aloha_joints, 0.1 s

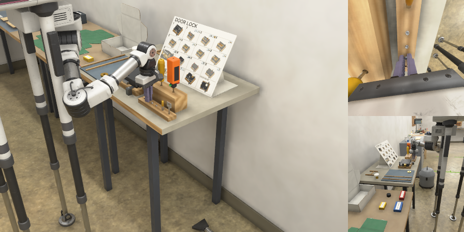R joints 118 69 -83 133 -101 109 86, 455 -279 914, 0 1 -100, -96 -27 0, 8. Torso joints 671. Base. Camera -352 -1497 1691, 53 68 -51, 79 -62 0
[2.056, 1.197, -1.446, 2.315, -1.768, 1.909, 1.496, 0.07, 0.671, 0.000, 0.000, 0.000]

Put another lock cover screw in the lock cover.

[2.054, 1.212, -1.438, 2.316, -1.751, 1.906, 1.502, 0.00, 0.671, 0.000, 0.000, 0.000]
